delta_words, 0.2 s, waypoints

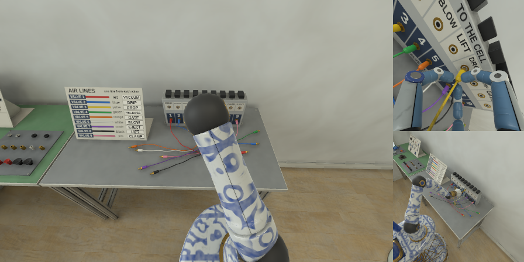R 92 586 674, -1 43 90, 87 -44 21, 18, tips 0 -18 131, 13 6 132, -17 8 131. Base. Head 0 48. Camera 1595, 0 74 67, 100 0 0

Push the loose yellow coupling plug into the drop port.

R right 1 down 1 near 8 tipaway 9 cw 1 tipright 1 open 2t500500501i502503501m500501501
